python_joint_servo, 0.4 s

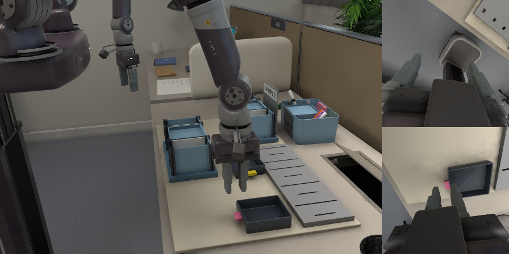R joints 18 70 8 83 0 19 -107, 471 -320 99, -1 0 -100, 100 -1 -1, 23. L joints 40 29 42 117 -1 -7 -19, 241 339 177, -1 -1 -100, 34 -94 1, 94. Torso joints 842. Base. Camera 289 -984 534, 12 91 -39, 99 -16 -5
right.servo_j([0.310, 1.222, 0.137, 1.455, 0.004, 0.333, -1.876])
right.gripper.move(0.023)
left.servo_j([0.700, 0.506, 0.729, 2.042, -0.021, -0.126, -0.329])
left.gripper.move(0.094)
torso.move(0.842)
base.move(0.000, 0.000, 0.000)

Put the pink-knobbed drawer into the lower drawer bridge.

right.servo_j([0.346, 1.339, 0.118, 1.327, -0.014, 0.356, -1.895])
left.servo_j([0.700, 0.506, 0.729, 2.042, -0.016, -0.127, -0.333])
